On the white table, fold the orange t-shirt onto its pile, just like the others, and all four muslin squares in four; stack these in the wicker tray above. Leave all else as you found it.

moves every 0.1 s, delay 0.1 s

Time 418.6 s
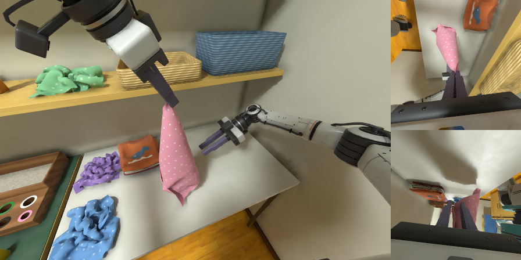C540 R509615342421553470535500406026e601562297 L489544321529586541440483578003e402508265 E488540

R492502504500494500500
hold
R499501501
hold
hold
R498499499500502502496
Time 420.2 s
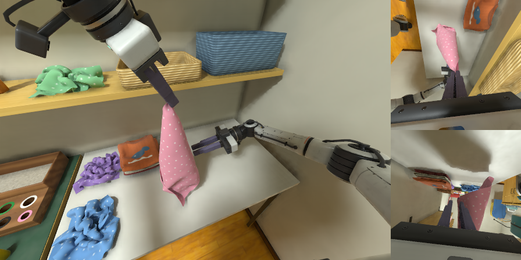C540 R499613340406526479522501402022e600573293 L489544321530586541440483578003e402508265 E488540

R497499498498504505500e504504495
hold
R499500499500500501500
hold
hold
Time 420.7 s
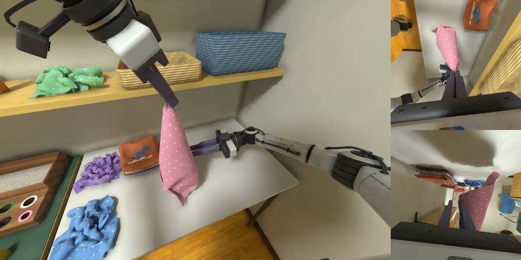C540 R498613339403518484516500401022e602576291 L489545321530586541440483578003e402509265 E488540

R497500499
R494500498500499500500
R490500497500498500500
R488500496500498500500
R487501496500498500500
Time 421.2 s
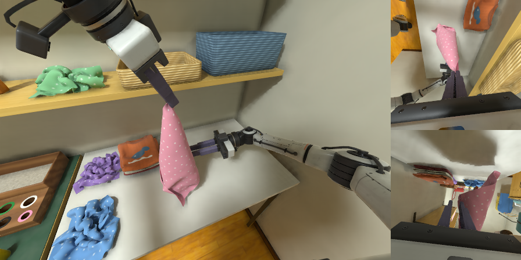C540 R495613339403518482518500402022e600576292 L489545321529586541440483578003e402509265 E488540

R488500496
R488500497
R488500497
R490500498
R493500499
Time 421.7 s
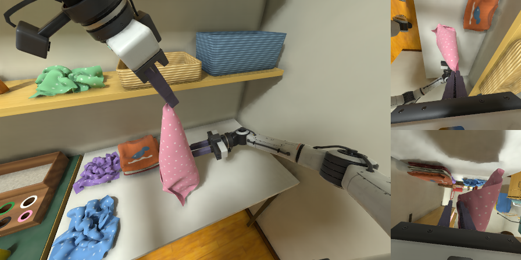C540 R489613337403517480520500402022e597577293 L489545321529586541440483578003e402509265 E488540

hold
hold
R500500500
hold
hold
